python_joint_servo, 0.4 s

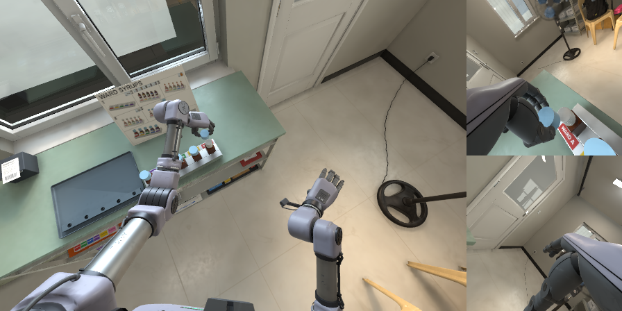R joints -26 7 135 139 58 -140, 390 -304 244, 37 -38 -85, 75 -42 51, 96, tips 15 -12 123, 26 105 124, 5 106 125, -16 106 122, -40 102 103. L joints 33 1 68 35 -85 -64, 596 181 179, 0 0 -100, -41 91 0, 35, tips 15 -23 124, 23 -73 125, 5 -73 125, -12 -43 56, -28 -41 51. Torso joints 609. Base. Camera 216 6 916, 36 4 -93, 10 -99 0
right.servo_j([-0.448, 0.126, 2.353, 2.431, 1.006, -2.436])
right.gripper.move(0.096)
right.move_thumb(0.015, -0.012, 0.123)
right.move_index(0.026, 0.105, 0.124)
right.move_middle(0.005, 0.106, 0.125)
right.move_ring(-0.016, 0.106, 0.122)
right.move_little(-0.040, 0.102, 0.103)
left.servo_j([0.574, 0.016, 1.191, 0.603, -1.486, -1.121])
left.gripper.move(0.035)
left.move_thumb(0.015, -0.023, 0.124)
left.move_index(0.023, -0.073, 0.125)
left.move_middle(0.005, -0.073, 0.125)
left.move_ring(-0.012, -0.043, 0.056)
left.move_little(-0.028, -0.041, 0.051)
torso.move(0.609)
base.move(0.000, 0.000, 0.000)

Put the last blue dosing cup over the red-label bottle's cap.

left.servo_j([0.489, -0.015, 1.273, 0.583, -1.474, -1.114])
left.gripper.move(0.020)
left.move_thumb(0.016, -0.036, 0.121)
left.move_index(0.022, -0.066, 0.124)
left.move_middle(0.005, -0.067, 0.123)
